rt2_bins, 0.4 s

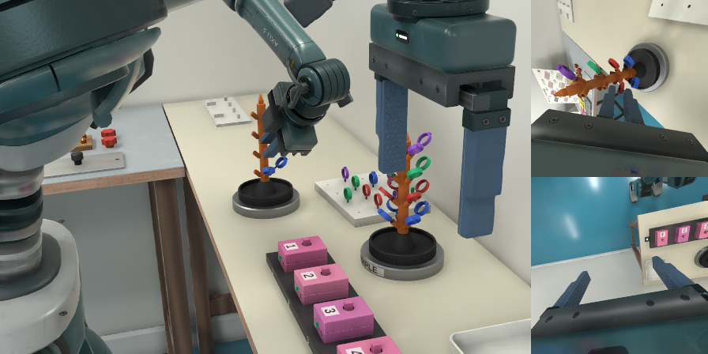R 315 -362 324, 0 0 -100, 0 100 0, 110. L 380 304 129, -22 71 -66, -3 -69 -73, 16. Base. Camera 88 -767 515, 24 90 -37, 96 -27 -5

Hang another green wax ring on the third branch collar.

0 128 128 128 128 128 128 0 135 117 138 115 107 149 209 128 128 128
